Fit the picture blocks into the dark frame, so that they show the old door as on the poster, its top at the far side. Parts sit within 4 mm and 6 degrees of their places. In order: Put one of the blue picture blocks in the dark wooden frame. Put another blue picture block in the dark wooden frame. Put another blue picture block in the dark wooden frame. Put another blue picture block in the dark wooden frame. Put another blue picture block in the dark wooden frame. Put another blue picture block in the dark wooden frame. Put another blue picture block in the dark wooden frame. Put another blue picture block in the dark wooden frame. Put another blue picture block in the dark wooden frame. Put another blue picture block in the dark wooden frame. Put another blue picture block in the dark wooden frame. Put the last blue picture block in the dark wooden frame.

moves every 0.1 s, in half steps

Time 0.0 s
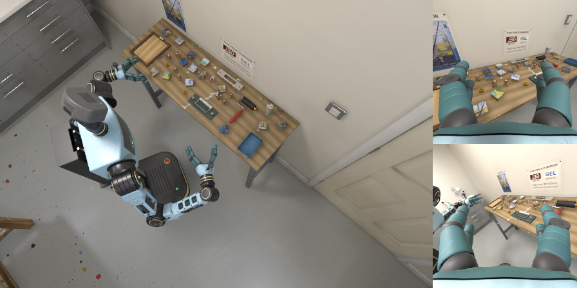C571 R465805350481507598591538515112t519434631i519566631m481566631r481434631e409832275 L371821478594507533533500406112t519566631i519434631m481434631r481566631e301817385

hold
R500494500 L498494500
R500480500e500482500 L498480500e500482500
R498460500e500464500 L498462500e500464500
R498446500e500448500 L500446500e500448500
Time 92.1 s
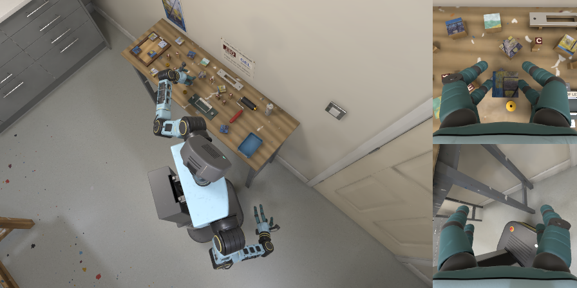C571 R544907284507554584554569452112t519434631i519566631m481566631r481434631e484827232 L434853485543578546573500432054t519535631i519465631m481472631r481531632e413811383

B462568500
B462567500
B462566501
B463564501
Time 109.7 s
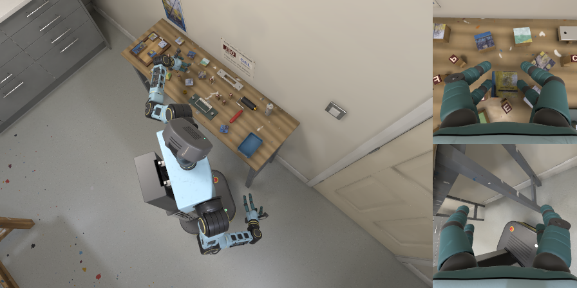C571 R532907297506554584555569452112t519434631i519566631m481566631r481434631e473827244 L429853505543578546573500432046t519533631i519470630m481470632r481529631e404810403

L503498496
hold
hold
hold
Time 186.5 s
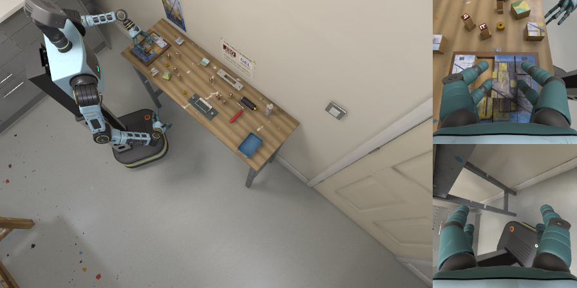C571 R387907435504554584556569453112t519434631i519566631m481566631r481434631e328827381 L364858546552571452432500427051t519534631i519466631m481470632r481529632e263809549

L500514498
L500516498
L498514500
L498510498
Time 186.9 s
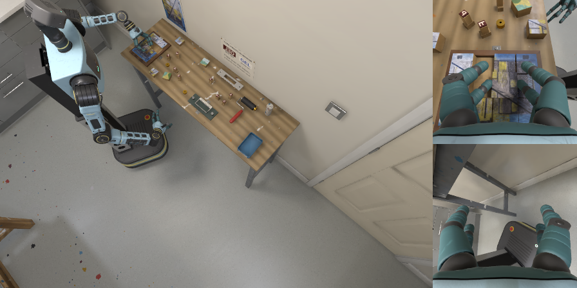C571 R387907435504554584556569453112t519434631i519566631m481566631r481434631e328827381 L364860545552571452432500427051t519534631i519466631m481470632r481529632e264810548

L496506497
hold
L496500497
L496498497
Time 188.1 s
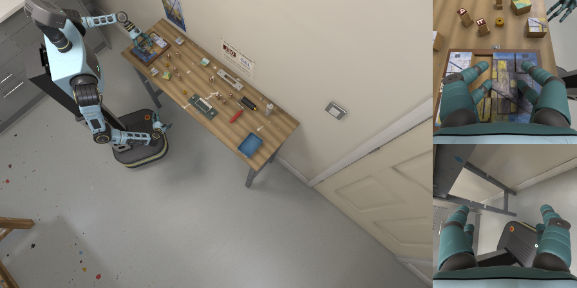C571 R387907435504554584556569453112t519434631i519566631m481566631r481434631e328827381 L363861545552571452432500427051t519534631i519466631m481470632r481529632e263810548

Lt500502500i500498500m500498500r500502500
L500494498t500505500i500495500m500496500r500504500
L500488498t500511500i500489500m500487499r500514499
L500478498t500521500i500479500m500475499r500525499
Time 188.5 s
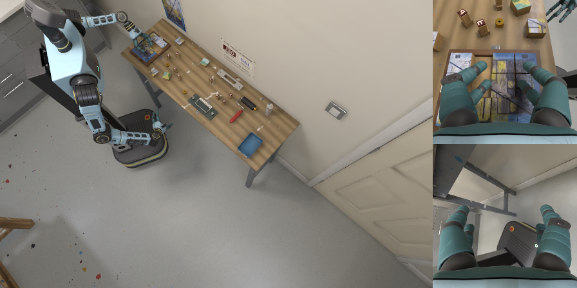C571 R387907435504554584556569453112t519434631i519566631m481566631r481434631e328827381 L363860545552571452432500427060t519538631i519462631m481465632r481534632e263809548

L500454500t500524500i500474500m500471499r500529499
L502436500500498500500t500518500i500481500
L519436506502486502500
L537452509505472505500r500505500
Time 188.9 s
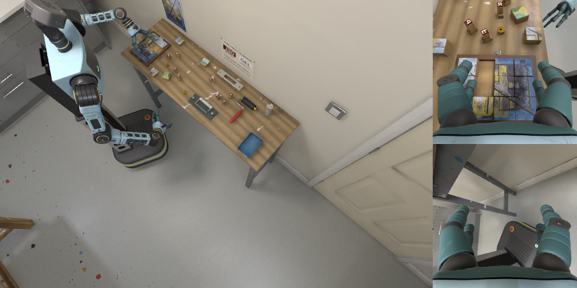C571 R387907435504554584556569453112t519434631i519566631m481566631r481434631e328827381 L364852545552571453433500426108t519562631i519438631m481438631r481561631e262807550

L554472514507460507500
L562486516506454509500
L564494516506452509500
L564496518504450509500
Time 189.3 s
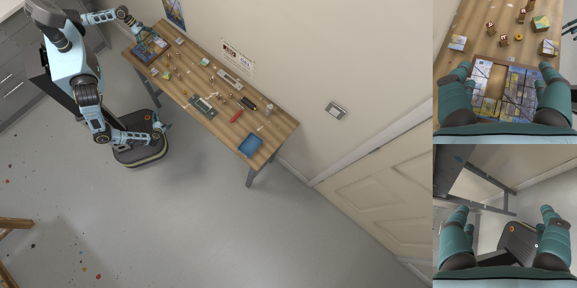C571 R387907435504554584556569453112t519434631i519566631m481566631r481434631e328827381 L373849548557575467451500413109t519563631i519437631m481437631r481563631e267809551

L564498518504450509500
L562498518504450509500
L562498518504450511500
L560498518504452511500
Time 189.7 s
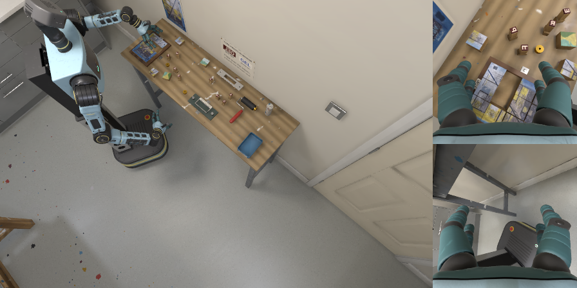C571 R387907435504554584556569453112t519434631i519566631m481566631r481434631e328827381 L383849552559579485476500403109t519563631i519437631m481437631r481563631e275814551

L560498518502452511500
L560498518502452511500
L560498518500450510500
L559498520500450510500
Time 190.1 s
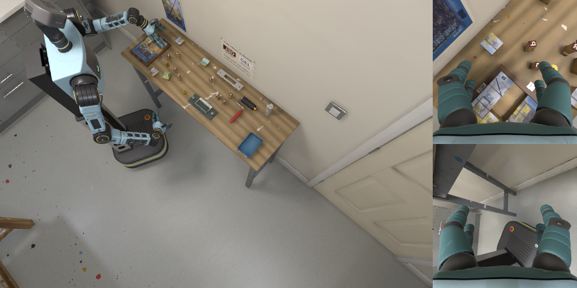C571 R387907435504554584556569453112t519434631i519566631m481566631r481434631e328827381 L393849555556583501502500400109t519563631i519437631m481437631r481563631e287819548

L557500519500450510500
L557500519500452510500
L557498519498452510500
L557498519498452512500
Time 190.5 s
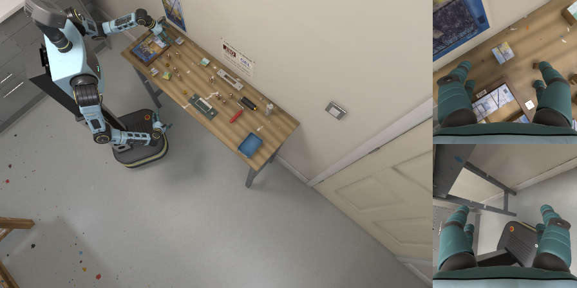C571 R387907435504554584556569453112t519434631i519566631m481566631r481434631e328827381 L402850559549586514529500404109t519563631i519437631m481437631r481563631e301822545

L557498519496450511500
L557500519496452509500
L557500519494452509500
L555504519494452509500
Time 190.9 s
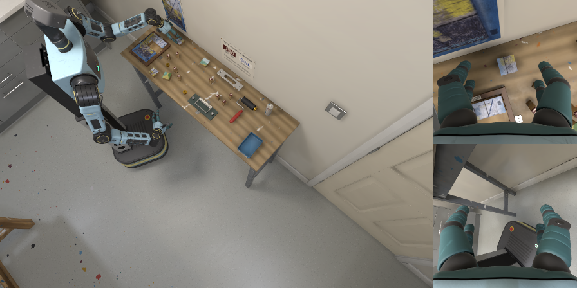C571 R387907435504554584556569453112t519434631i519566631m481566631r481434631e328827381 L411850563539589524553500415109t519563631i519437631m481437631r481563631e316821541

L550512518495456507500
L542520516497462506500
L527518509497476504500
hold
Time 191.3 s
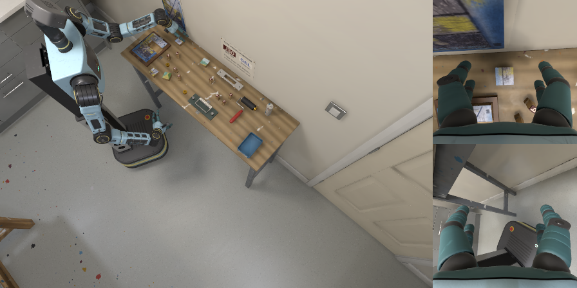C571 R387907435504554584556569453112t519434631i519566631m481566631r481434631e328827381 L418853566529591529570500429109t519563631i519437631m481437631r481563631e328817538

L504504501
L498500500500498500500
L498500500
hold
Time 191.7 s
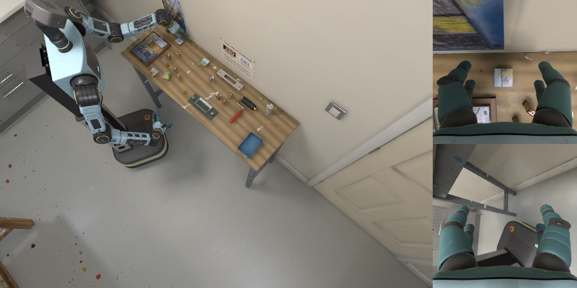C571 R387907435504554584556569453112t519434631i519566631m481566631r481434631e328827381 L419853566528591529572500430109t519563631i519437631m481437631r481563631e329817537

hold
hold
hold
hold
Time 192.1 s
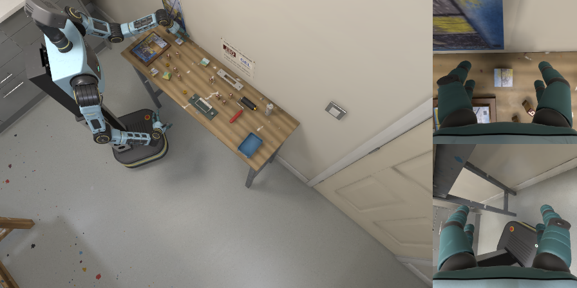C571 R387907435504554584556569453112t519434631i519566631m481566631r481434631e328827381 L419853566528591529572500430109t519563631i519437631m481437631r481563631e329817537

L498498502
hold
L498500502
L498500502
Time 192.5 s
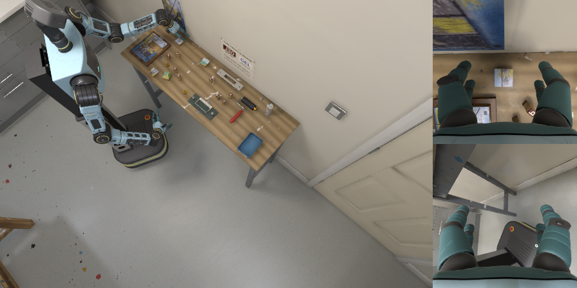C571 R387907435504554584556569453112t519434631i519566631m481566631r481434631e328827381 L419853566528591529572500430109t519563631i519437631m481437631r481563631e329817537

hold
hold
hold
L496522501t500489500i500512500m500513501r500489500e495502505
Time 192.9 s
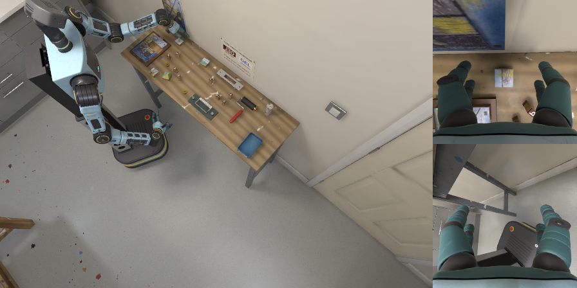C571 R387907435504554584556569453112t519434631i519566631m481566631r481434631e328827381 L419853566528591529572500430109t519563631i519437631m481437631r481563631e329817537

L495546503500498498500e492504500
L495566503t500490499i500511499m500512500r500489499e490506498
L495568503t500490499i500510499m500510499r500490499
L498556502t500489500i500511500m500510500r500489500
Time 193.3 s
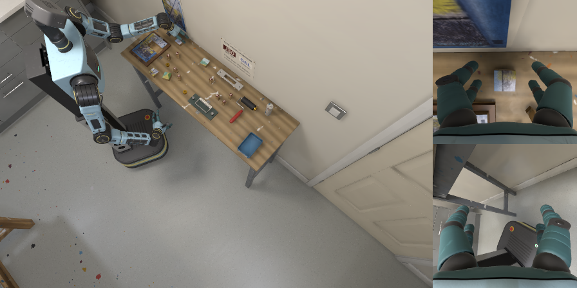C571 R387907435504554584556569453112t519434631i519566631m481566631r481434631e328827381 L418862567528591529572500431083t519550631i519450631m481450631r481551631e328818537

L498540500t500488500i500512500m500511500r500488500
Lt500499500i500502500m500502500r500498500
Lt500492500i500513500m500513500r500487500
Lt500496500i500505500m500504500r500496500
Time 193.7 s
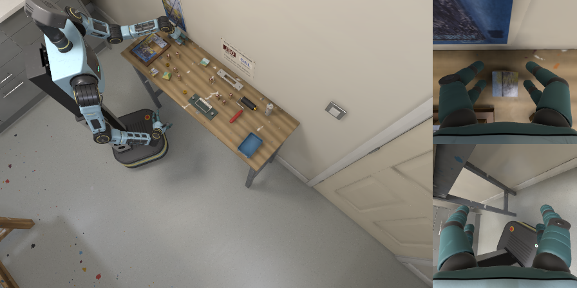C571 R387907435504554584556569453112t519434631i519566631m481566631r481434631e328827381 L418867567528591529572500431066t519541631i519459631m481459631r481542631e327818536

Li500504500m500505500r500495500
Lt500493499i500510499m500510499r500490499
Lt500499500i500499500m500500499r500499500
Lt500501500m500511500r500489500
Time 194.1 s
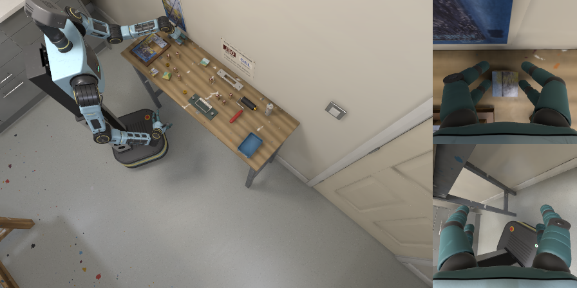C571 R387907435504554584556569453112t519434631i519566631m481566631r481434631e328827381 L418867567529591529572500431049t519533631i519468631m481468631r481533631e327818536

Lm500511499r500490500
Lm500515497r500485497
Lm500515497r500485497
hold
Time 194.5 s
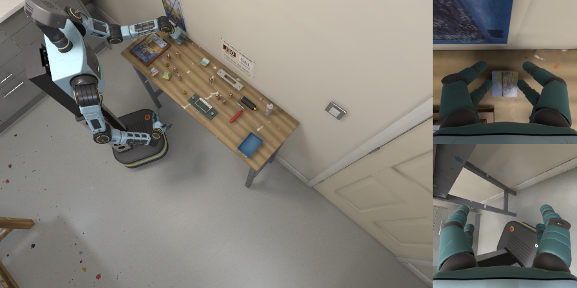C571 R387907435504554584556569453112t519434631i519566631m481566631r481434631e328827381 L418867567529591529572500431056t519536631i519464631m481471631r481530631e327818536

hold
hold
hold
hold
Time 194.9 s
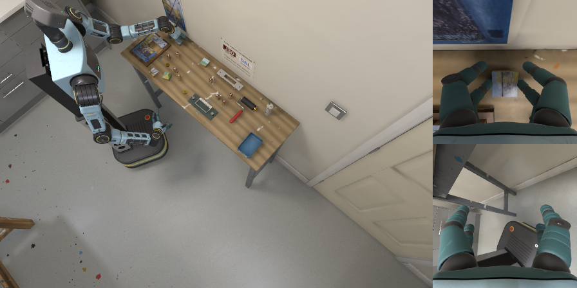C571 R387907435504554584556569453112t519434631i519566631m481566631r481434631e328827381 L418867567529591529572500431056t519536631i519464631m481471631r481530631e327818536

hold
L498474500
L496446499500502500500
L494422497500512500500
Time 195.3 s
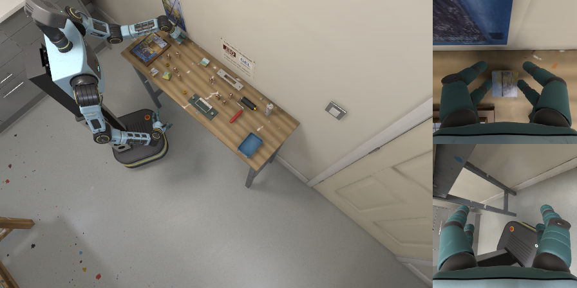C571 R387907435504554584556569453112t519434631i519566631m481566631r481434631e328827381 L418864567529591529572500431056t519536631i519464631m481471631r481530631e327818537

L489416494500524500500
L486428489500538500500
L482450488500546500500
L482470486500550500500
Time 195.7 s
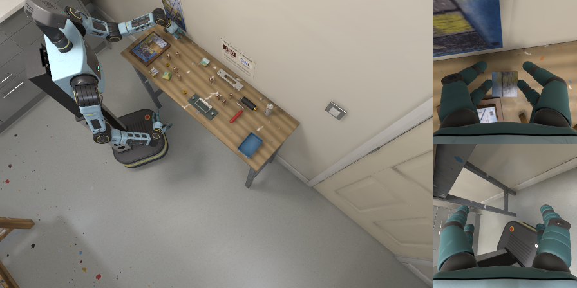C571 R387907435504554584556569453112t519434631i519566631m481566631r481434631e328827381 L417852565533591524560500420057t519536631i519464631m481471631r481530631e325818540

L480486488500550500500
L480494486500550500500
L478498488500550500500e468498528
L478498486500550500500e470496529
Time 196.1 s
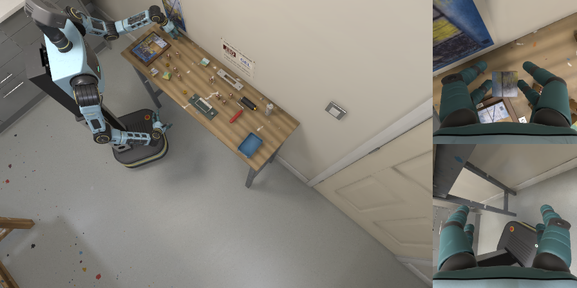C571 R387907435504554584556569453112t519434631i519566631m481566631r481434631e328827381 L414851563538591515536500407057t519536631i519464631m481471631r481530631e319818543

L478498486500550500500
L478498486500550500500
L478498486500552500500
L478500486500552500500
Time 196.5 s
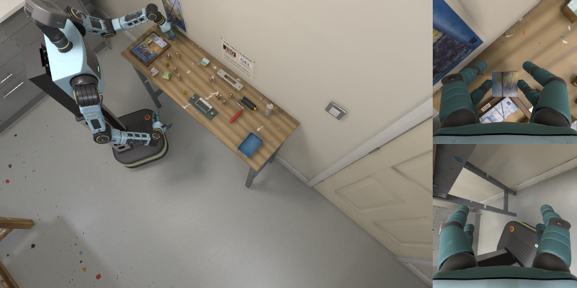C571 R387907435504554584556569453112t519434631i519566631m481566631r481434631e328827381 L411851561541591504509501400057t519536631i519464631m481471631r481530631e315818547

L478498486498552500500
L478498486498550500500
L476498485500550500500
L476498485500550500500
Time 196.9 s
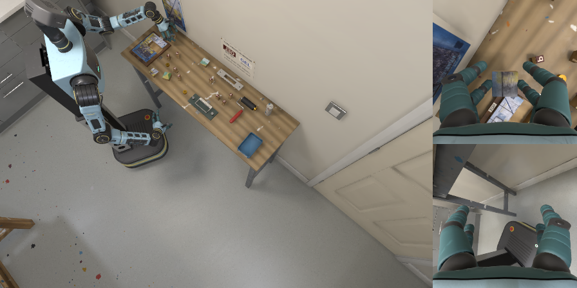C571 R387907435504554584556569453112t519434631i519566631m481566631r481434631e328827381 L408851558541591492481500402057t519536631i519464631m481471631r481530631e312817550

L476500485500550500500
L476498485500552500500
L474500487500552500500
L474498487500552500500
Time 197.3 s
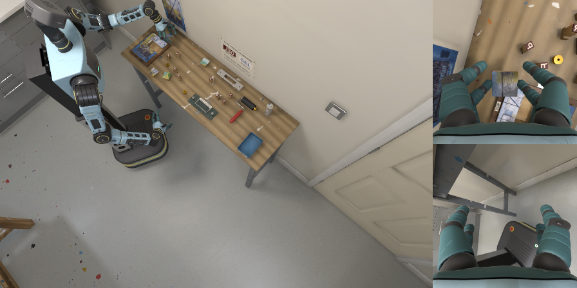C571 R387907435504554584556569453112t519434631i519566631m481566631r481434631e328827381 L404851556537591482455501411057t519536631i519464631m481471631r481530631e310815553

L474498487500550500500
L474498487500550500500
L474498487500550502500
L474500487500550502500
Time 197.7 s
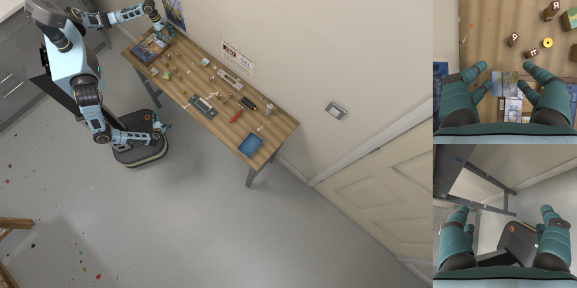C571 R387907435504554584556569453112t519434631i519566631m481566631r481434631e328827381 L400851554531591473432501426057t519536631i519464631m481471631r481530631e309813556

L474498485500550502500
L474498487500550500500
L474498489500550500500
L474500489500552500500
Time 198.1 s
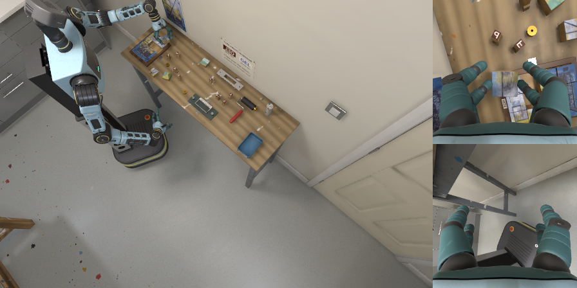C571 R387907435504554584556569453112t519434631i519566631m481566631r481434631e328827381 L396851552522591466415500447057t519536631i519464631m481471631r481530631e310811557

L474498487500552500500
L474498487500552500500
L472498488500550500500
L472498488500550500500
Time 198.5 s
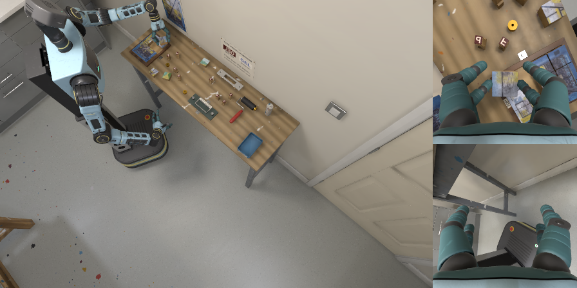C571 R387907435504554584556569453112t519434631i519566631m481566631r481434631e328827381 L392851550511591461404500473057t519536631i519464631m481471631r481530631e311810559

L473498491500550500500
L474498489500550500500
L474498489500550502500
L474500489500550502500
